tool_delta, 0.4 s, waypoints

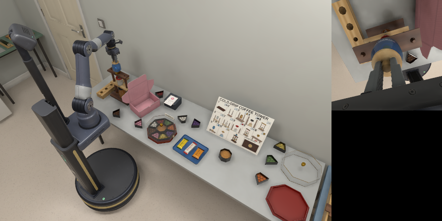R -455 1060 1561, 1 100 0, 80 0 -60, 16. Base. Camera 1476, -3 73 68, 100 4 0

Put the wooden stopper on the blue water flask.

R500500501500500501540 B500500500
